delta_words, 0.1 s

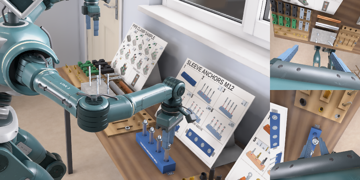R 138 677 1031, -1 100 0, -55 -1 -83, 26. L -188 459 1645, 0 100 0, 40 0 -92, 110. Base. Camera 1547, 1 42 91, 100 -4 0

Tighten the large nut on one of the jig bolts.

R right 0 ccw 27 L right 0 B500500500
